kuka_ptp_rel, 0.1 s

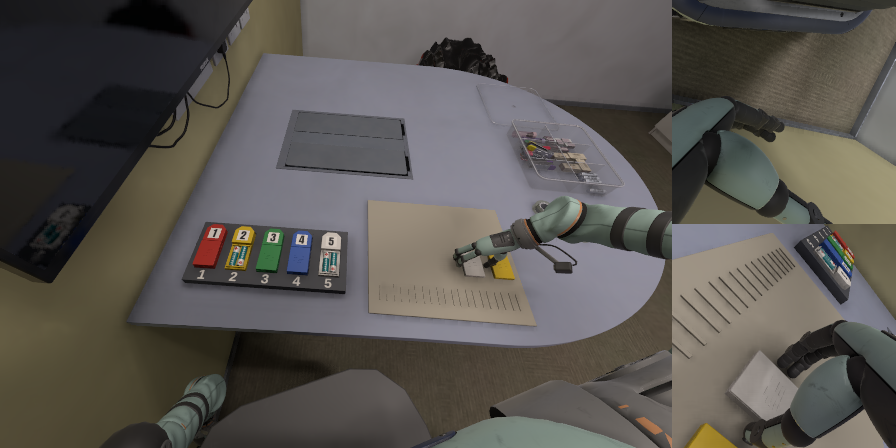R joints 0 95 -32 97 -49 51 64, 325 -451 768, 1 2 -100, 35 94 2, 54, tips 12 6 104, 17 73 105, 3 73 105. L joints 24 1 -1 11 11 -89 1, 109 304 469, -79 60 -5, 8 19 98, 81, tips 13 10 103, 18 -89 104, 3 -90 105. Torso joints 214. Base. Head -17 46. Camera 150 -25 1326, 54 -20 -81, -29 -96 5

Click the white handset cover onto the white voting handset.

R: GRIP(40.7)
R: SET_thumb({thumb_x 0.0, thumb_y 6.0, thumb_z 0.0})
R: SET_index({index_x 0.0, index_y -5.0, index_z 0.0})
R: SET_middle({middle_x 0.0, middle_y -5.0, middle_z 0.0})
